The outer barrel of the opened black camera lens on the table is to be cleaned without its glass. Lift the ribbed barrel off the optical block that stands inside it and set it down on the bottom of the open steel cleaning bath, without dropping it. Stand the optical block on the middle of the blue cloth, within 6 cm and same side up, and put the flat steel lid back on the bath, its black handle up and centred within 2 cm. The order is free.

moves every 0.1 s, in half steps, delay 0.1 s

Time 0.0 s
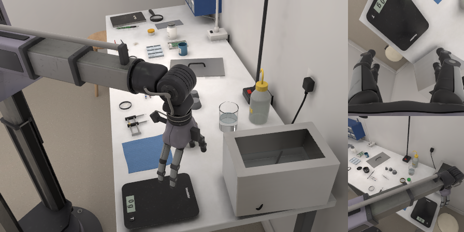C538 R494662411500600500557500582126t518426647i518574647m482574647r482426647e471601422

hold
R498500511t500506500i500494500m500494500r500506500
R495500531500502500500t500512500i500489500m500489500r500511500
R489500561500504500500t500511500i500489500m500489500r500511500
R483500590500506500500t500509499i500490499m500490499r500511499
R479500605500506500500t500506500i500490500m500490500r500511500
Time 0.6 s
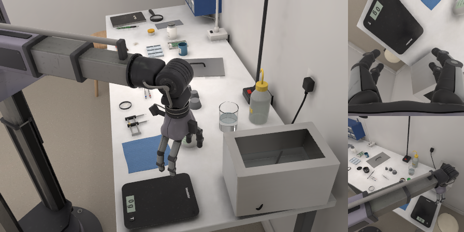C538 R492662421500600500559500581108t518438647i518562647m482562647r482438647e470601428

R477500609500506500500t500505500i500496500m500496500r500504500
R478500608500508500500t500506500i500495500m500495500r500504500
R480500610502508499500t500499501i500492501m500492501r500508501
R481500609502506499500t500511501i500474499m500474499r500526499
R480500607501506502500t500501500i500500499m500500499r500500499
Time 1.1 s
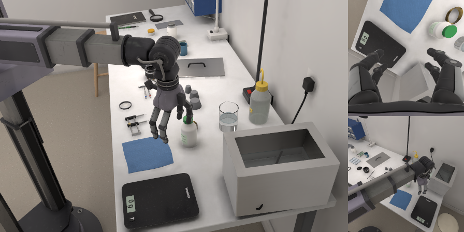C538 R487662448500600499564500577092t518445647i518553647m482553647r482447647e462601455

R480500607501508502500t500509500i500493500m500493500r500507500
R480500610502508499500t500497499i500513500m500513500r500487500
R480500610502506499500
R478500608501506502500
R478500608501506502500
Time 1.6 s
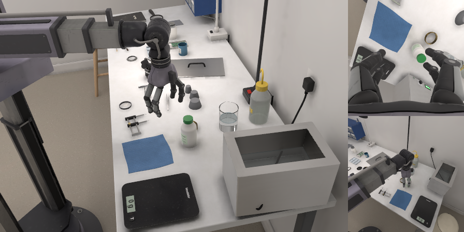C538 R480662481500600499569500573087t518448647i518551647m482551647r482449647e456601480

R480500607502506499500
R480500607502508499500
R480500607502508499500
R480500610501506502500
R480500610501506502500
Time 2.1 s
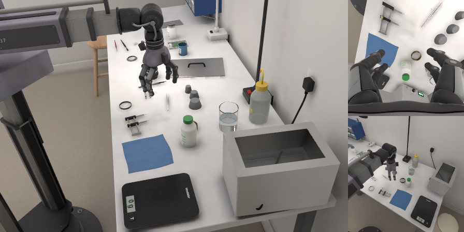C538 R474662511500600499574500568089t518447647i518553647m482553647r482447647e450601505

R480500607502506499500
R480500607502506499500
R478500608503508500500
R480500610501508502500
R480500610501506502500
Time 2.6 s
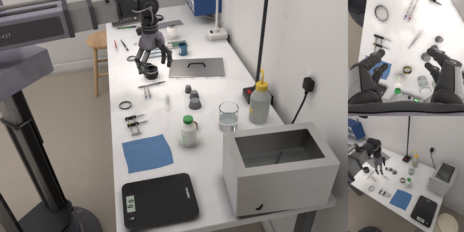C538 R468662541500600500578500563089t518447647i518553647m482553647r482447647e445601530

R481500609502506499500
R480500607502506499500
R480500610503508500500
R480500610501508502500
R480500610500506500500
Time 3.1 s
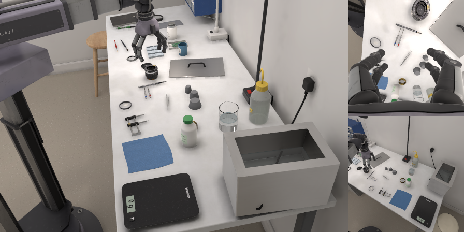C538 R463662568500600500582500558089t518447647i518553647m482553647r482447647e441601556

R481500604502506499500
R481500601503506500500
R484500585501506502500
R489500557
R495500528
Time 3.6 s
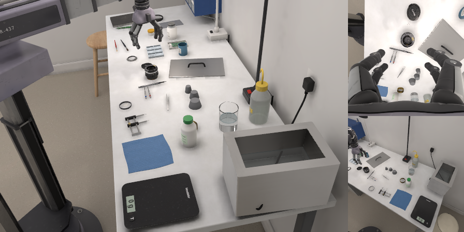C538 R458662597500600499585500552089t518447647i518553647m482553647r482447647e438601580

R499500508
hold
hold
R500500500
R500500500
R500504500
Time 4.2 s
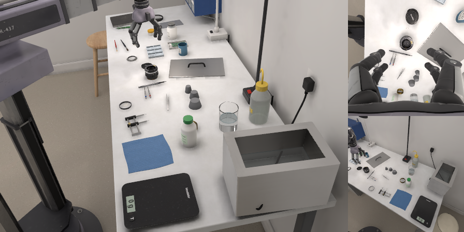C538 R457662599500600500585500552089t518447647i518553647m482553647r482447647e438601583

R500512500e499512498
R500526500e499526498
R500538500e499538498
R500550500e499544498
R500558500e499544498
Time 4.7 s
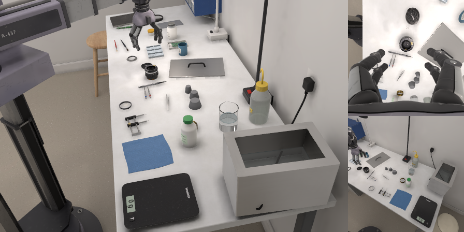C538 R457667599500600500585500552089t518447647i518553647m482553647r482447647e438606583

R500556500e500544500
R500558500e500542500
R500556500e500544500
R500558500e500542500
R500554500e500542500
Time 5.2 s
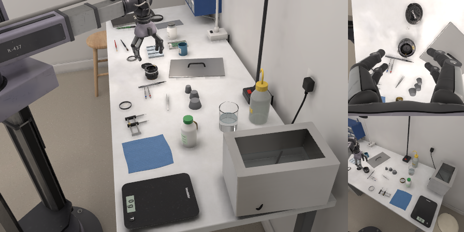C538 R457680599500600500585500552089t518447647i518553647m482553647r482447647e438618583

R500556500e500542500
R500556500e500542500
R500556500e500544500
R500556500e500544500
R500556500e500544500
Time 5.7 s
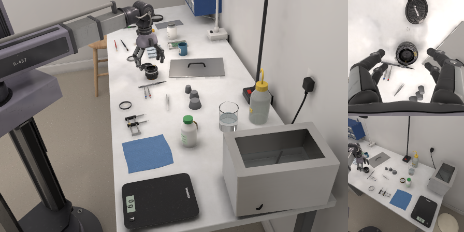C538 R457692599500600500585500552089t518447647i518553647m482553647r482447647e438631583

R500548500e500544500
R500534500e500534500
R500518500e500518500
hold
hold
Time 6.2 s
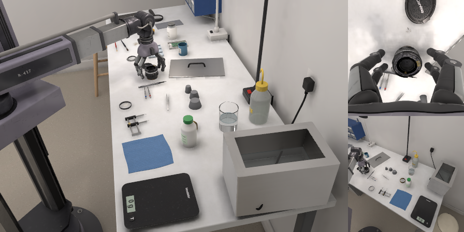C538 R457702599500600500585500552089t518447647i518553647m482553647r482447647e438641583

hold
hold
R502500499t500506500i500497500m500497500r500503500
R504500499t500512500i500491500m500491500r500508500
Rt500513500i500489500m500489500r500511500
Rt500508500i500489500m500489500r500511500
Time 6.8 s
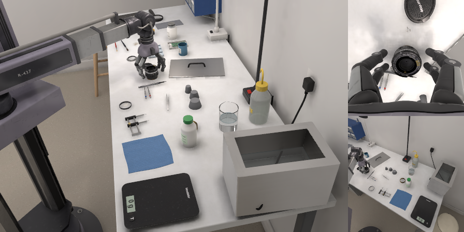C538 R458702599500600500585500552076t518456647i518548647m482548647r482452647e438640583

Ri500489500m500489500r500511500
Rt500502500i500488500m500488500r500512500
Rt500506500i500488500m500488500r500512500
Rt500511500i500488500m500488500r500512500
Rt500512500i500499500m500500499r500500499
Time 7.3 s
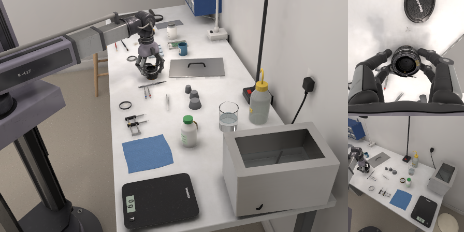C538 R458702599500600500585500552052t518464647i518532647m482533647r482467647e438640583

Rt500505500i500498499m500497499r500503499
Rt500504498i500489497m500488497r500512497
Rt500508497i500479494m500478495r500519495
Rt500512496i500475493m500475493r500523494
Rt500513497i500478494r500524494
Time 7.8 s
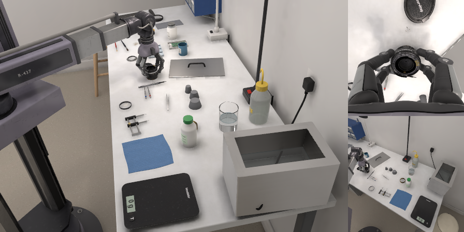C538 R458702599500600500585500553046t519468646i518530646m482531647r482467647e438640583

Rm500478494
R500498500r500523494
R500494500
R500484500e499484498
R500470500e499472498
R500460500e499460498
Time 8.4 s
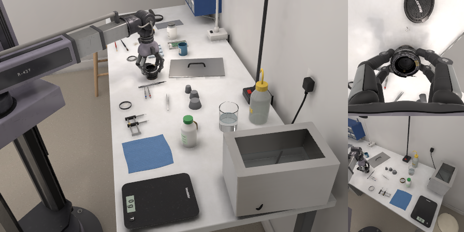C538 R458700599500600500585500552045t519469646i518530646m482531647r482467647e438639583

R500450500e499458498
R500442500e499456498
R500442500e499456498
R500444500e499458498
R500444500e499458498
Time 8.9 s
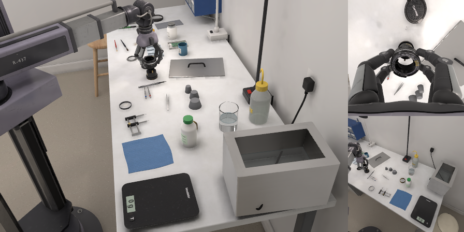C538 R458688599500600500585500552045t519469646i518530646m482531647r482467647e438627583

R500444500e499458498
R500442500e499458498
R500444500e499458498
R500442500e499456498
R500442500e499458498
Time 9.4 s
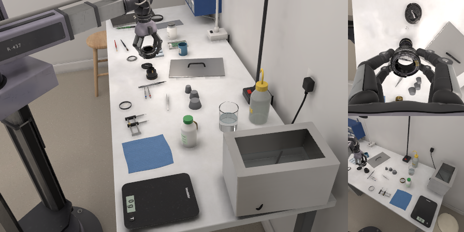C538 R458676599500600500585500552045t519469646i518530646m482531647r482467647e438615583

R500444500e499456498
R500442500e499456498
R500442500e499456498
R500446500e499456498
R500456500e499458498
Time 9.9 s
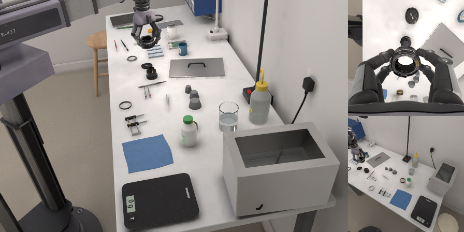C538 R458664599500600500585500552045t519469646i518530646m482531647r482467647e438602583

R500468500e499470498
hold
hold
hold
hold
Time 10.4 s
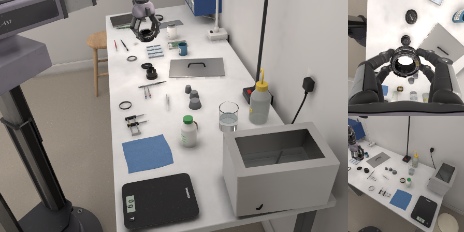C538 R458657599500600500585500552045t519469646i518530646m482531647r482467647e438596583

R509498481500502500500
R521498461500504500500
R536500436500504500500
R549500417500506500500
R554500406500506500500
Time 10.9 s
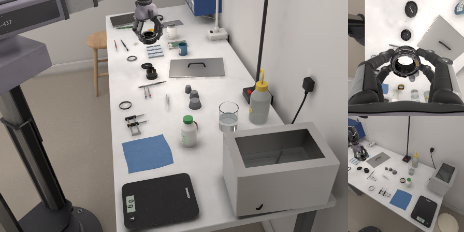C538 R461657593500600500586500551045t519469646i518530646m482531647r482467647e442595576

R555500405500506500500
R554500406499508498500
R554500406499508498500
R556500402499506498500
R556500402500506500500
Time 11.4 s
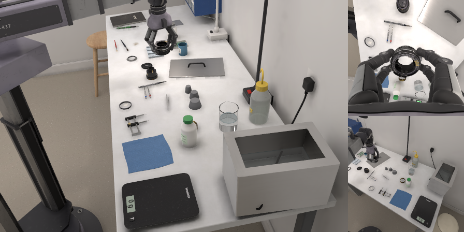C538 R477657565500600500589500545045t519469646i518530646m482531647r482467647e455596554

R555500405498508501500
R555500408497508500500
R555500405499506498500
R554500406500506500500
R554500406500508500500
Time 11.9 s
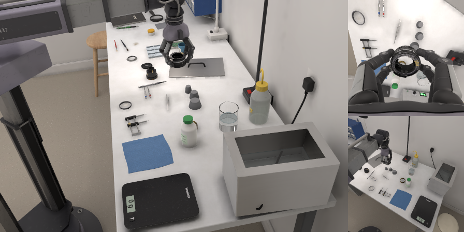C538 R493657538500600500592500539045t519469646i518530646m482531647r482467647e469596531

R555500405499508498500t499513496i501479494m501479494r501523494
R554500406499506498500i501479494m501479494r501523494
R554500406497506500500i501479494m501479494r501523494
R555500405498508501500i501479494m501478494r501523494
R555500405500508500500i501479494m501478494r501523494
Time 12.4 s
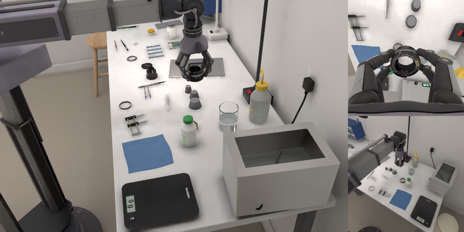C538 R508657512500600500595500533045t519469646i518530646m482531647r482467647e483595509

R554500406499506498500i501479494m501478494r501523494
R554500406499506498500i501479494m501478494r501523494
R554500406500508500500i501479494m501478494r501523494
R555500405498506501500i501479494m501478494r501523494
R557500404498506501500i501479494m501478494r501523494
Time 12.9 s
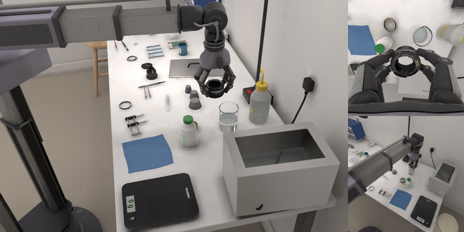C538 R523657486500600501597500526045t519469646i518530646m482531647r482467647e498596487

R555500405499508498500i501479494m501478494r501523494
R554500403499508498500i501479494m501478494r501523494
R554500403500506500500i501479494m501478494r501523494
R555500405500506500500i501479494m501478494r501523494
R555500405499508498500i501479494m501478494r501523494
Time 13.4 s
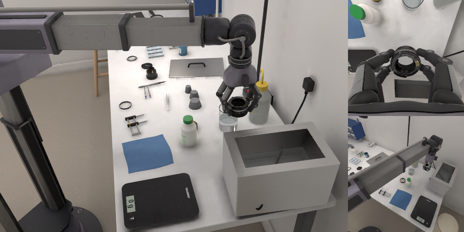C538 R539657459500600500598500520045t519469646i518530646m482531647r482467647e514595463

R555500405499508498500i501479494m501478494r501523494
R555500405500506500500i501479494m501478494r501523494
R553500409498506501500i501479494m501478494r501523494
R549500414498506501500i501479494m501478494r501523494
R536500436500504500500i501479494m501478494r501523494
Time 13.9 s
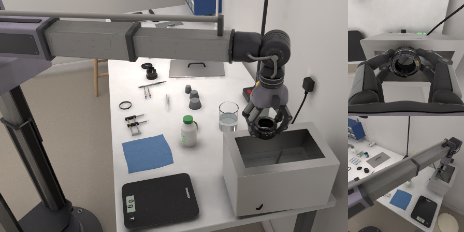C538 R554657434500600500599500513045t519469646i518530646m482531647r482467647e530596440

R521500463499504498500i501479494m501478494r501523494
R510500483499502498500i501479494m501478494r501523494
Ri501479494m501478494r501523494
R500500500i502479494m502478494r502523494
Ri502479494m502478494r502523494
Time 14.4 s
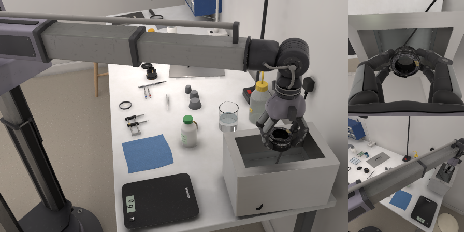C538 R560657424500600500599500511045t519469646i518530646m482531647r482467647e536595431

Ri502479494m502478494r502523494
Ri502479494m502478494r502523494
R500502500i502479495m502478494r502523494
R500512500i502479495m502478494r502523494e500514500
R500526500i502479494m502478494r502523494e500528500
R500542500i502479494m502478494r502523494e500538500
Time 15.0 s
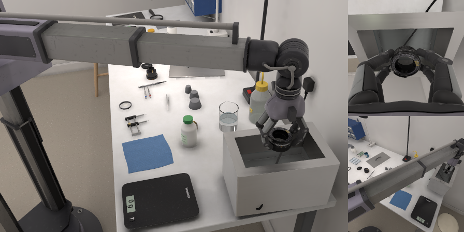C538 R560658424500600500599500511045t519469646i518530647m482531647r482467647e536596431

R500552500i502479494m502478494r502523494e500544500
R500558500i502479494m502478494r502523494e500544500
R500556500i502479494m502478494r502523494e500544500
R500558500i502479494m502478494r502523494e500544500
R500554500i502479494m502478494r502523494e500544500
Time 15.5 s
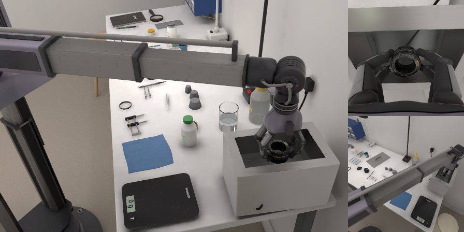C538 R560669424500600500599500511045t519469646i518530647m482531647r482467647e536608431

R500554500i502479494m502478494r502523494e500542500
R498556501i502479494m502478494r502523494e500544500
R498556501i502479494m502478494r502523494e500542500
R500554500e500544500
R500550500e502542499
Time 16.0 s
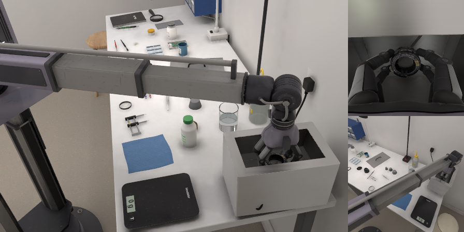C538 R560682424500600500599500511045t519469646i518530647m482531647r482467647e535621431

R500540500e500542500
R502528499i500479495r500525493e501526502
hold
hold
Rt500507499i500485496m500483495r500523494
